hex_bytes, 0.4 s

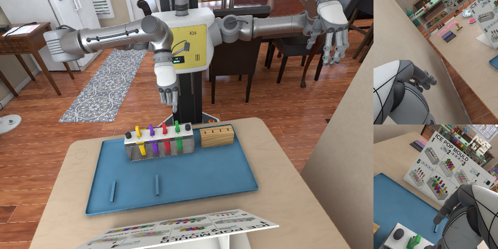R -73 441 582, 1 100 -1, 10 -1 -100, 25, tips 14 21 134, 16 79 135, 7 47 74, -11 43 67. L 421 317 664, 0 100 0, -12 0 99, 104, tips 9 10 133, 25 -112 135, 7 -113 135, -11 -113 131. Base. Camera 1403, -4 68 73, 100 6 0

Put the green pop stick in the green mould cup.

7F762279C800800800A1B7F87D980180583E8017F380B8378007FE81C8018057FD800800800000800800800800800800800800800800800800800800800
